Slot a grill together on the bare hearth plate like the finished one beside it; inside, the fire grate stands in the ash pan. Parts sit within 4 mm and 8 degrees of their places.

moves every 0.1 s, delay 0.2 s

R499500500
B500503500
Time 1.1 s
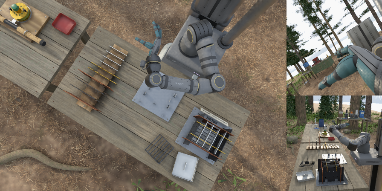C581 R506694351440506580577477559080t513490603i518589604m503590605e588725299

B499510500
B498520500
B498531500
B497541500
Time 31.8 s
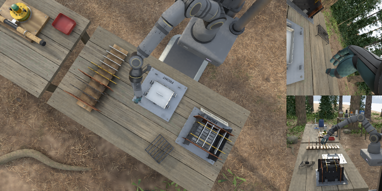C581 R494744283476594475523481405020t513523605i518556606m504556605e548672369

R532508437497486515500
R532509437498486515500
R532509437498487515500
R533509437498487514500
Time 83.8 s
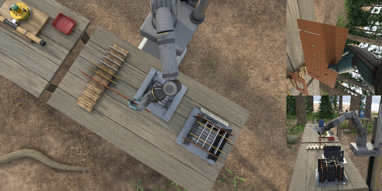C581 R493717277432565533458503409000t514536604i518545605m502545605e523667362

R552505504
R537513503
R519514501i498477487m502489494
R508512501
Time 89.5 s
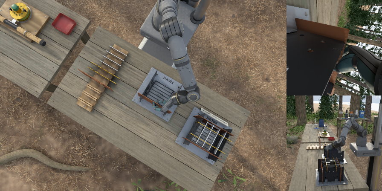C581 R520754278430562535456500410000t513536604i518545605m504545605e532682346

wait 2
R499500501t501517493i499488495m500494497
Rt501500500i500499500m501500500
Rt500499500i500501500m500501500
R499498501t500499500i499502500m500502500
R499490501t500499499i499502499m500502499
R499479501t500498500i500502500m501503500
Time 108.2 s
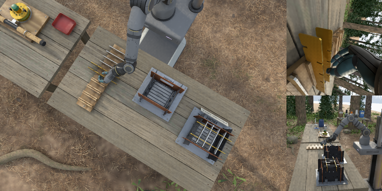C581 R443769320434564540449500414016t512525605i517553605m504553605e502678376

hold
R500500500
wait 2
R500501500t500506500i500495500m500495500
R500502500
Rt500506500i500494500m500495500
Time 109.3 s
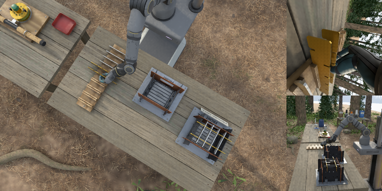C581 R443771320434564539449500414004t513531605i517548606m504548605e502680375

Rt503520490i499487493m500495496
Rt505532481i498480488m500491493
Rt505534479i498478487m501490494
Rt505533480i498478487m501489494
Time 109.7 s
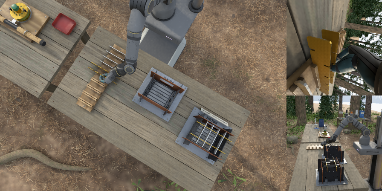C581 R443771320434564539449500414000t513534605i518544606m504545605e502680375

hold
Rt505532481
R500498500
R500491500
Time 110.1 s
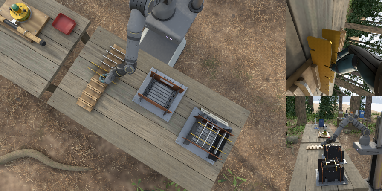C581 R443771320434564539449500414000t512536604i518544605m503545604e502680375

R500484500
R500481500
R500484501
hold
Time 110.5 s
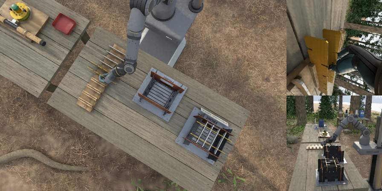C581 R443769320434564539449500414000t512536604i518544605m502545604e502679376

hold
R499498500
hold
hold
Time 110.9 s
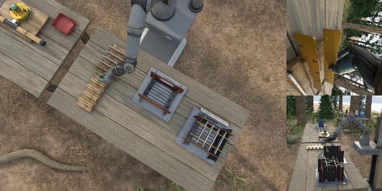C581 R443765320434564539449500414000t512536604i518544605m502545604e503677377

hold
R506492497499500500500
R514484494
R525471489497500501500
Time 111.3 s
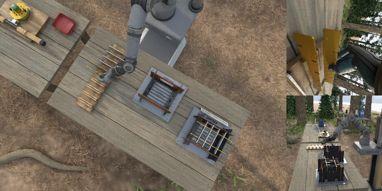C581 R443765320434564539449500414000t512536604i518544605m502545604e503677377

R533461485497499502500
R539454482496499502500
R542452481497499502500
R545454480497499502500
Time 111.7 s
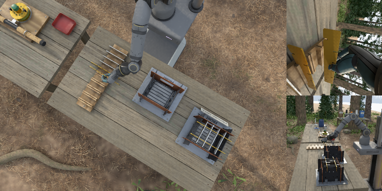C581 R453754315433564536450496414000t512536604i518544605m502545604e509671380

R547457478497499502500
R552466477
R556476476498500501500
R560485475499500501500i498477486
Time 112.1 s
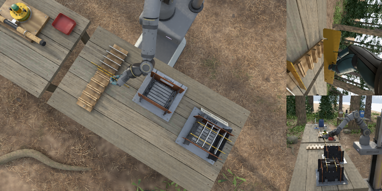C581 R466741309431564534451493413000t512536604i518544605m502545604e514667382

R562492474
R562496475
R562498475
R562499475
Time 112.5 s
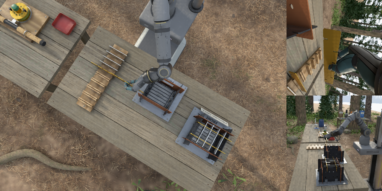C581 R486736301430564533451491413000t512536604i517544605m502545604e520668378

R563499475
R563499475
R560500476
R549506481
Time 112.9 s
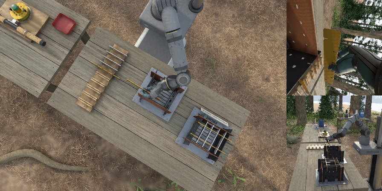C581 R507735292430564533451491413000t512536604i517544605m502545604e527674370

R534513486
R518515493
R507513497
hold
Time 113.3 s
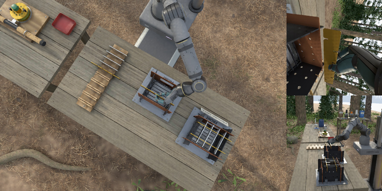C581 R523738285430564533451491413000t512536604i517544605m502545604e535683363

hold
hold
hold
R499500500
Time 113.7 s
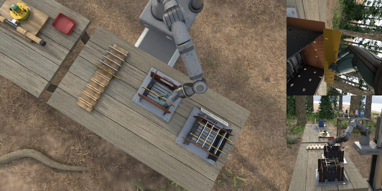C581 R524741285430564533451491413000t512536604i517544605m502545604e537686361

R500502501500499500500
R500504501
R500505502500498500500
R499506501
R499506501
R500506501
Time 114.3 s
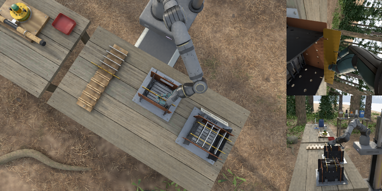C581 R524742285430564532452491413000t512536604i517544605m502545604e536686361

R500506501
R499506501
R499507500
R499507500t504532481m502489494
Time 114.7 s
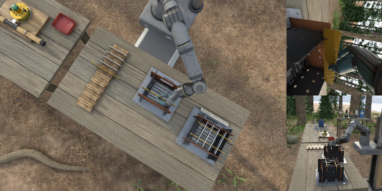C581 R524744285430564532453491412000t512536604i517544605m502545604e536686361

R499507500501500500500
R499506500
R499506501501500499500m498491495
R499506501501500499500
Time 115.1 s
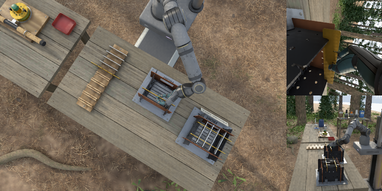C581 R524747285430564532453491412000t512536604i517544605m506545604e537688360

R499504501
Rt505531481m499489494
hold
hold
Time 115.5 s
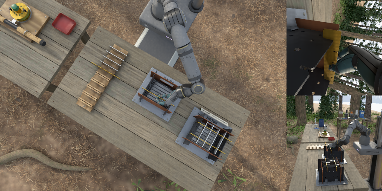C581 R524749285430564532453493412000t511536604i517544605m504546605e536689360

R499501501t503517492i499488494m502494497
Rt501500500i501500500m502499500
Rt500499500i501501500m501501500
R499498500t501499500i501501500m500502500
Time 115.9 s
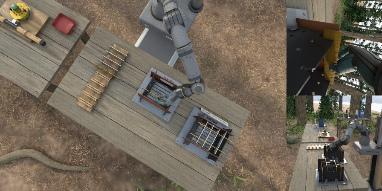C581 R524749285430564532453493412000t511535604i515544605m502545605e537689360

R499490500t500499500i500501500m500503500
R497479501t501498500i500502500m500503500
R490470505t501492500i501508500m501507500
R480467511i501507500m501505500
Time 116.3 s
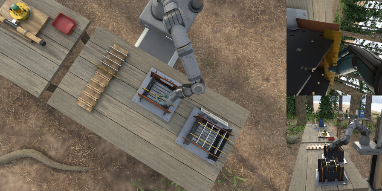C581 R524749285430564533453493412001t511533604i516546605m503548605e537689360

R464475520501500499500t501494500
R449485528501501499500
R439494533502501499500
R435498535502502499500
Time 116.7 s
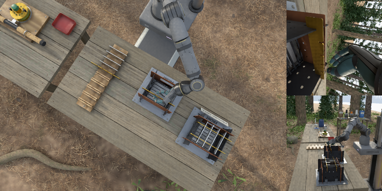C581 R519739288430564532453493412014t512526604i517553605m504553605e533681364

R435500536502502499500
R434501536502502499500
R435502536
R435502536502501498500
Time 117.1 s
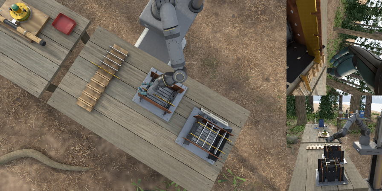C581 R499738299431564535452495413015t512525604i518554605m504553605e524671374

R435506536502501498500
R436511535502502498500
R439522534e481499512
R443531532
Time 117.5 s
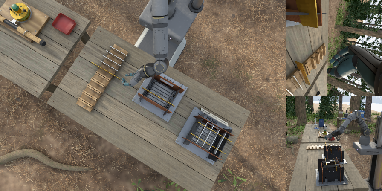C581 R477739311433564537451498413015t512525604i518554605m504553605e519664384

R447540529
R452544526501500500500
R463545521
R475544515
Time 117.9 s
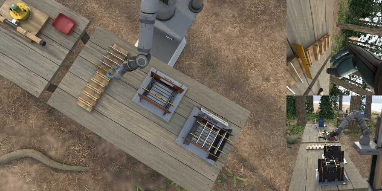C581 R458748322434564538449499414015t512525604i518554605m504553605e512665386

R487541508
R494536503
R498528501
R499519500
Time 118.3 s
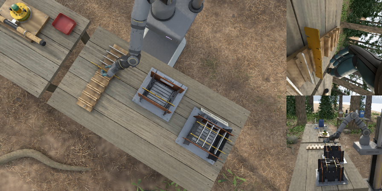C581 R448762328434564539449500414015t512525604i518554605m504553605e506671382

R500510500
R500505500
hold
hold
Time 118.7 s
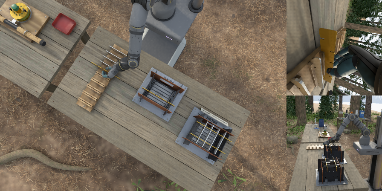C581 R448770328434564539449500414015t512525604i518554605m504553605e503675378

hold
R500500500500501499500t501502500i500497500m500498500
R500501500t501504500i500495500m500496500
Ri500494500m500496500
R499501500500500499500t500504500i500494500m500496500
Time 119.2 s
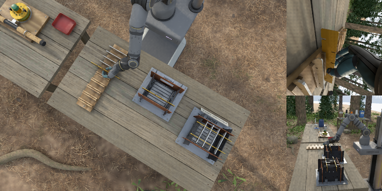C581 R448771328434564539449500414015t512526604i518553605m504553605e503676378

Rt500503500i500494499m500496500
Rt500503500i500494499m500496500
Rt500503500i500495500m500495500
R500500500t500504500i500498500m500495500
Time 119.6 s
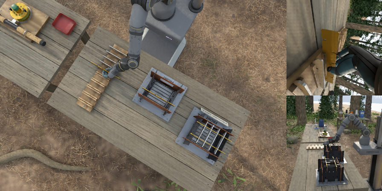C581 R448771328435565540448500414005t513530604i518546606m504548605e503676378

Rt500501500i500499500m499500500
Rt501512495i499490495m500497498
Rt503525487i498484490m500494495
Rt505533481i498479487m501490494
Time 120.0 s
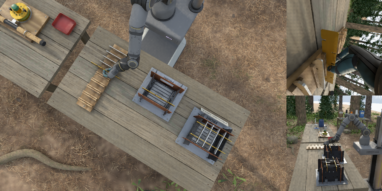C581 R448771328435565539448500414000t513531605i518543606m504544606e503676378

Rt505531482m501491495
R500498500t504531482i497477487m501490495
R500491500
R500484500
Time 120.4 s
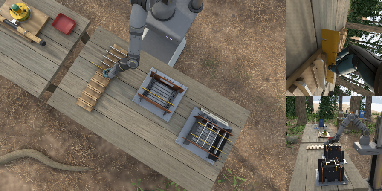C581 R448771328435565539448500414000t513534603i518543605m505544604e503676378

R499481501m497489494
R500484501
R500490500
R500495500
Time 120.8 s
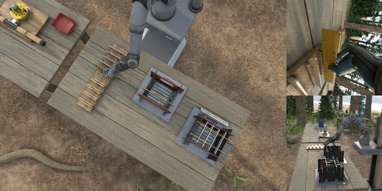C581 R448768328435565539448500414000t513534603i518542605m507544604e504674380

hold
Rt506531482
hold
hold
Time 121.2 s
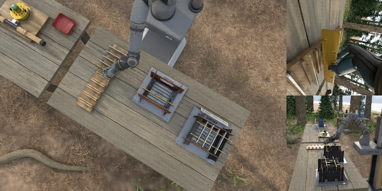C581 R448765328435565539448500414000t513534603i518542605m507544604e505672381

R506493497499500501500
R514484494m497488493
R525471490497500502500
R534462487496500503500
